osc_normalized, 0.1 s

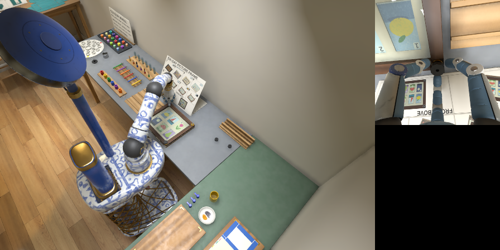R 508 383 874, -1 0 -100, 49 87 0, 33, tips 0 -25 147, 21 12 147, -21 12 146. Base. Camera -55 -665 2186, 34 48 -81, 82 -57 0

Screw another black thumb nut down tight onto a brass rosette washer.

[0.000, 0.000, 0.000, -0.001, -0.002, 0.332, 0.53, 0.000, 0.000, 0.000, 0.000, 0.000, 0.000, 0.000, 0.000, 0.000, 0.000, 0.000, 0.000]
